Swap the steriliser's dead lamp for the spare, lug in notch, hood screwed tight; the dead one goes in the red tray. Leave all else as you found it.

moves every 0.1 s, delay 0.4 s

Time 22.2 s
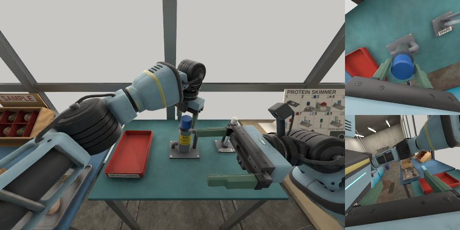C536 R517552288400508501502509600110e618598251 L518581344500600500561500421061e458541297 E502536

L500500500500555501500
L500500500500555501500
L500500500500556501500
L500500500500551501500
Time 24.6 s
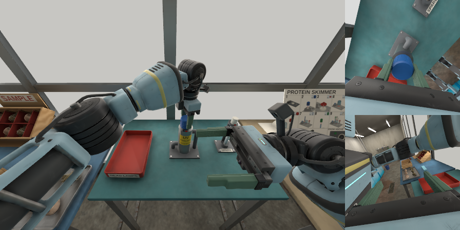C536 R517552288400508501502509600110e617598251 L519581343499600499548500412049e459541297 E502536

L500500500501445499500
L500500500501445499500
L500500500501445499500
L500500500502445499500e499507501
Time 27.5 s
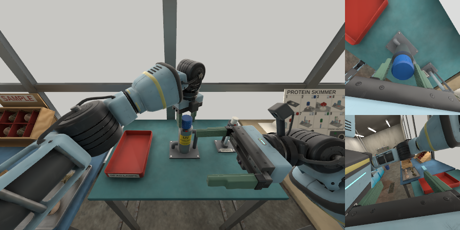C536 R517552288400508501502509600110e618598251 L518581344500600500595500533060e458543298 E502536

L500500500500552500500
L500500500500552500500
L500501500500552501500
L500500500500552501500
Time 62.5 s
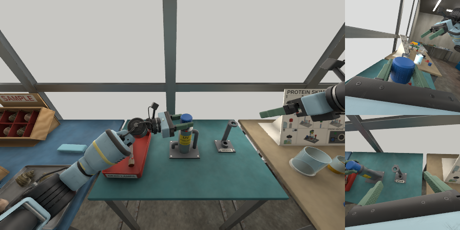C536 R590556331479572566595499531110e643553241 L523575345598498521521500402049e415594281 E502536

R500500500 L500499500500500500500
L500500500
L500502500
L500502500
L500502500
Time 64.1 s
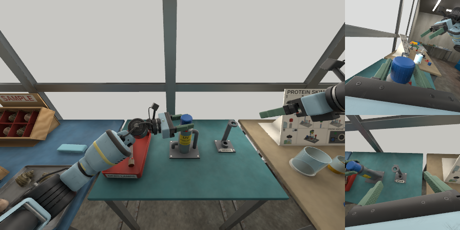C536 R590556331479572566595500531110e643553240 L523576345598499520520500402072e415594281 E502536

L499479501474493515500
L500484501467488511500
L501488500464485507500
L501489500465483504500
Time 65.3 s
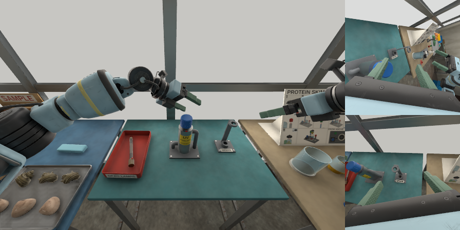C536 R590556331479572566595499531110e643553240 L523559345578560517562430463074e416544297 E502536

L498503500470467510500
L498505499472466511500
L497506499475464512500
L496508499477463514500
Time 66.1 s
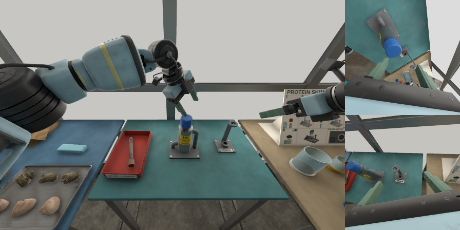C536 R590557331479572566595499531110e643553240 L522562344539591509551470581074e436524297 E502536

L496505499493470513500
L498504499496478510500
L498502500498487506500
L499501500499494503500
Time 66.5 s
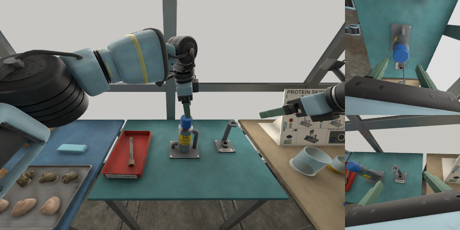C536 R590556331479572566595499531110e643553240 L519566344511599502501497600074e453520294 E502536

hold
hold
hold
L500509500500498500490
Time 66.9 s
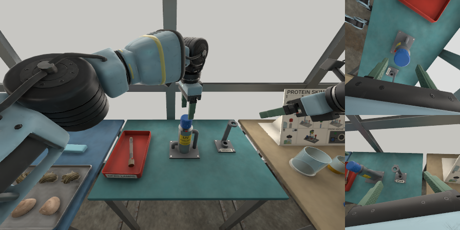C536 R590556331479572566595499531110e643553240 L519567344500600500478500598074e461521293 E502536

L500519499500495500500
L500525499500494500500
L500526499500493500500
L500522499500494500500
L500516499500496500500
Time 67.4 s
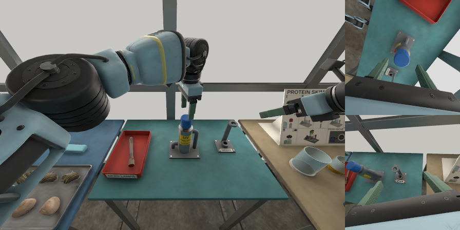C536 R590557331479572566595500531110e643553240 L519569344500600500476500597064e460522293 E502536

L500508500
L500502500
hold
L500500500500500500460
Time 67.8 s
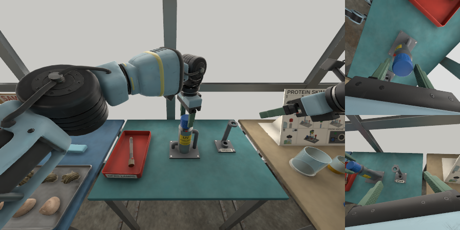C536 R590557331479572566595500531110e643553240 L519579343500600500467500595064e458526295 E502536

L500500500500500500460
L500500500500500500460
L501500500500500500460
L501500499500500500490
L501500499500500500490
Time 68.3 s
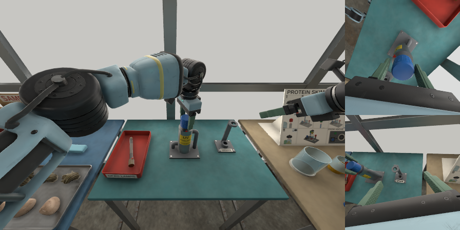C536 R590557331479572566595500531110e643553240 L519581343500600500466500594057e458526295 E502536

L501500499500500500490
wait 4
L501500500500523500500
L501500500500546500500
L501501500501555501500
L501501500501555501500
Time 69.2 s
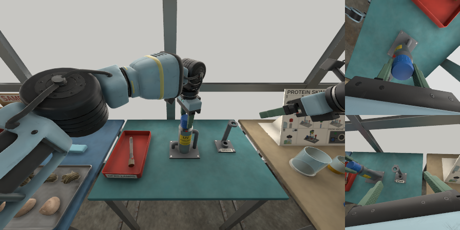C536 R590557331479572566595500531110e643553240 L519581343500600500466500594049e458526295 E502536

L501501500501555501500
L501501500501556501500
L501501499501555501500
L501501499501555501500
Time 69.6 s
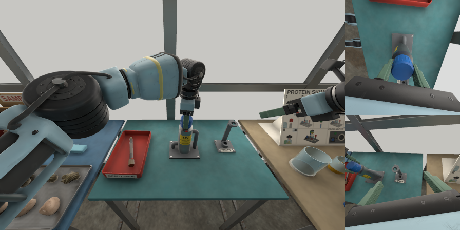C536 R590556331479572566595499531110e643553240 L519581343500600500539500592049e457528296 E502536

L501501499500556501500
L501501499500556502500
L501501499501555502500
L501501499501555502500
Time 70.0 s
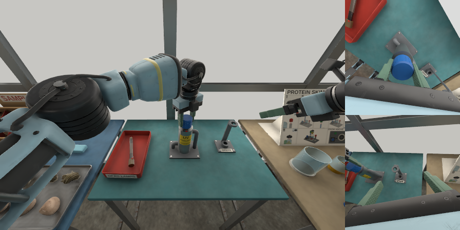C536 R590557331479572566595500531110e643553240 L519581343501600500594499534049e457530296 E502536

L500501499501556502500
L500501499501556502500
L500501499501555502500
L500501499501555502500
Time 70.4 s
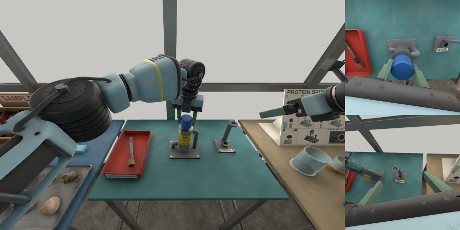C536 R590557331479572566595499531110e643553240 L519581343501600500589499454049e457531296 E502536

L500501499502555502500
L500501500502556502500
L500501500502556502500
L500501500502555501500
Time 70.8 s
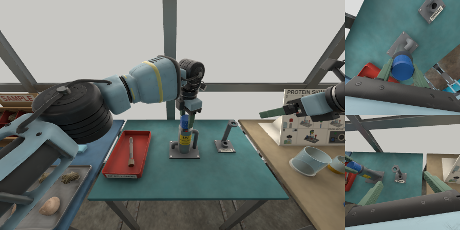C536 R590557331479572566595500531110e643553240 L519581343501600498515498401049e457533297 E502536

L500501500502555501500
L500501500501555501500
L501501500501554501500
L501501500501555501500
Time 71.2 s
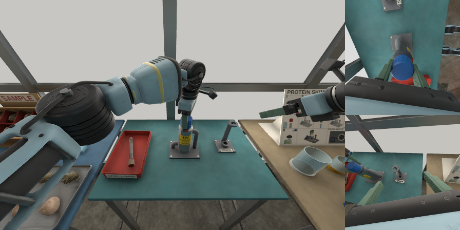C536 R590557331479572566595500531110e643553240 L519581343500600499446499416049e457533297 E502536

L501501500501555501500
L500501500501555501500
L501501500501555501500
L501501500501551501511
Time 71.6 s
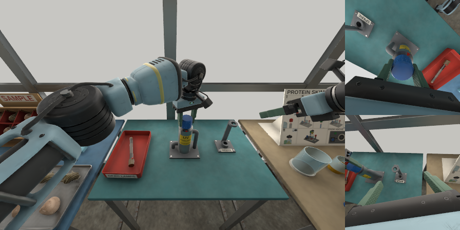C536 R590556331479572566595499531110e643553240 L519581343500600499401500483049e457534297 E502536

L501501500501532501500
L501501500501511501500
L500500500501502501500
hold
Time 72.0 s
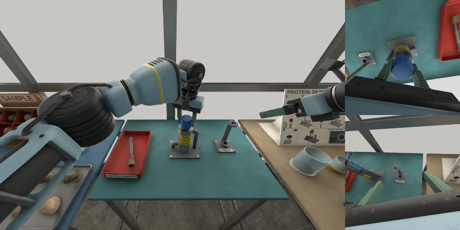C536 R590556331479572566595499531110e643553240 L519581343501600499423501564058e457535297 E502536

hold
hold
L499500501500492500500
L499500500500484500500
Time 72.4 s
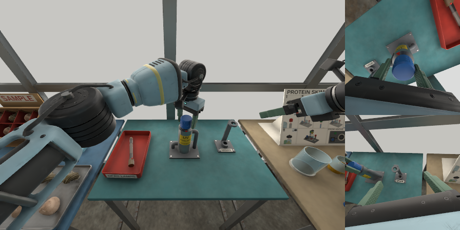C536 R590556331479572566595500531110e643553240 L519581343500600500426500568060e457535297 E502536

L500500500500482500500
L500499500500481499500
L500499500500481499500
L500500500500481500500e500497499
L501500500500481500500
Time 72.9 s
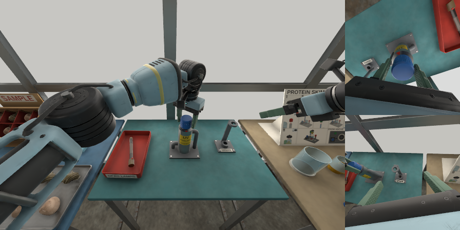C536 R590556331479572566595500531110e643553240 L519581343500600500417500556060e457535297 E502536

L501499500500481499500
L500500500500481499500
L499500500500481500500
L500499500500482500500
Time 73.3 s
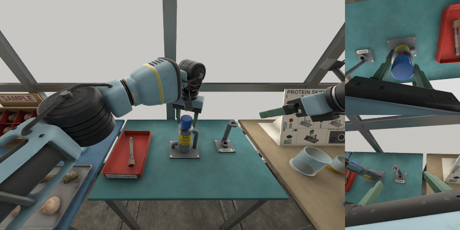C536 R590557331479572566595499531110e643553240 L519581343500600500404500529060e457534297 E502536

L501499500500481500500
L500500500500481500500
L500500500500481499500
L500500500500481499500
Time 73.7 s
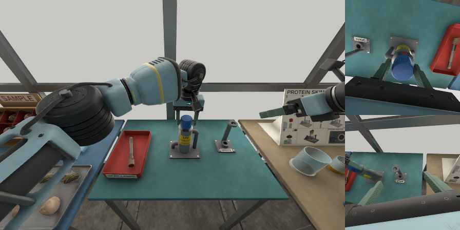C536 R590557331479572566595499531110e643553240 L519581343500600500400500501060e457534297 E502536

L500499500500481500500
L500499500500482500500
L500500500500482499500
L500500500500481499500
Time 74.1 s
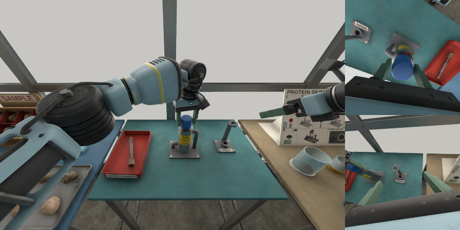C536 R590557331479572566595500531110e643553240 L519581343500600500404500472060e457534297 E502536

L500500500500481500500
L500500500500481500500
L500500500500481500500
L500499500500481500500
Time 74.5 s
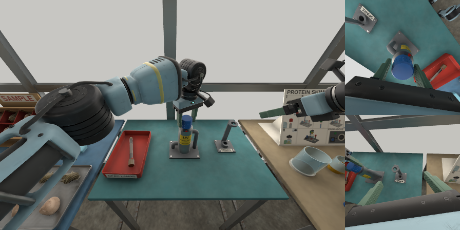C536 R590557331479572566595500531110e643553240 L519581343500600500416500446060e457533297 E502536

L500499500500481499500
L500500500500481499500
L500500500500481500500
L500500500500482500500
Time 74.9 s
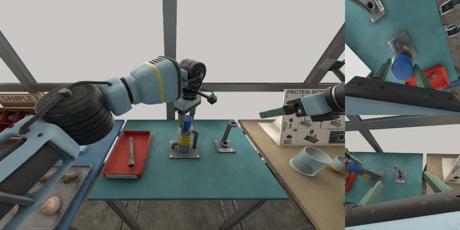C536 R590557331479572566595500531110e643553240 L519581343500600500435500424060e457533297 E502536

L500499500500482500500
Re500499500 L499500500500481499500e500496499
L500500500500481499500
L500499500500481500500
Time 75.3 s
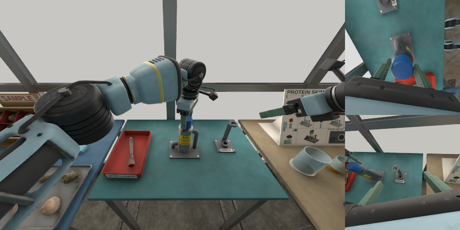C536 R590557331479572566595500531110e643553240 L519580343500600500460500409060e457533297 E502536

L500499500500481500500
L500500500500481499500
L500500500500481499500
L500500500500481500500
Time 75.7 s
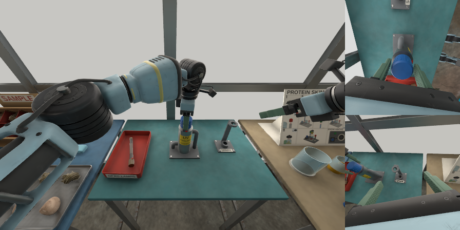C536 R590557331479572566595499531110e643553240 L519580343500600500487500401060e457532297 E502536

L500499500500481500500
L500499500500481500500
L500500500500481499500
L500500500500481499500
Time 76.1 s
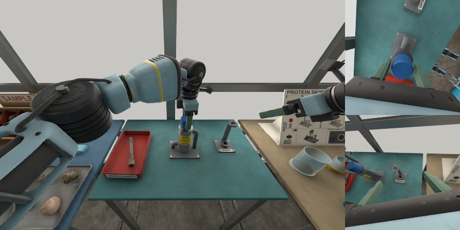C536 R590557331479572566595499531110e643553240 L519580343500600500516500401060e457532296 E502536

L500500500500482500500
L500499500500482500500
L500500500500481500500
L500500500500481499500
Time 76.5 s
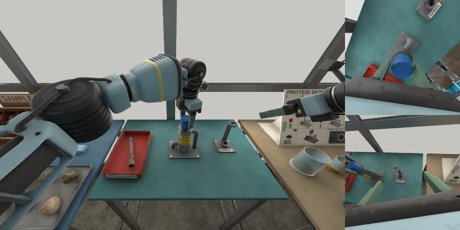C536 R590557331479572566595500531110e643553240 L519580343500600500544500410060e457531297 E502536

L500500500500481499500
L500499500500481500500
L500499500499481500500
L500500500499481500500
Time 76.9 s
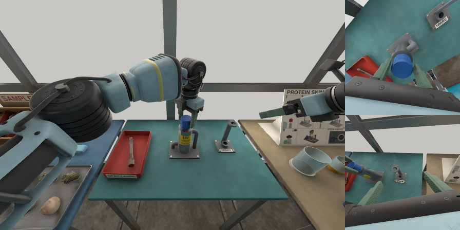C536 R590557331479572566595500531110e643553240 L519580343500600500568500426060e457531296 E502536

L500500500500481500500
L500500500500481500500
L500499500500481499500
L500499500500481499500
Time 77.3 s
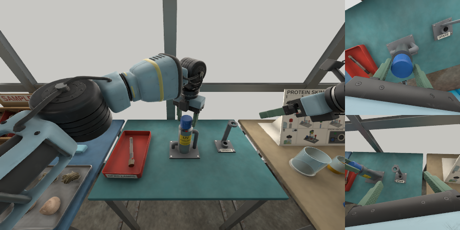C536 R590557331479572566595500531110e643553240 L519580343500600500586500449060e457531296 E502536

L500499500500482500500
L500500500500482500500
L500500500500481500500
L499500501500481500500
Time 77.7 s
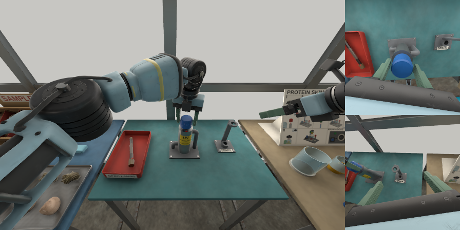C536 R590557331479572566595500531110e643553240 L519580343500600500597500476060e457530296 E502536

L500499500500481500500
L500499500500481499500
L500500500500481499500e500494499
L500500500500481500500
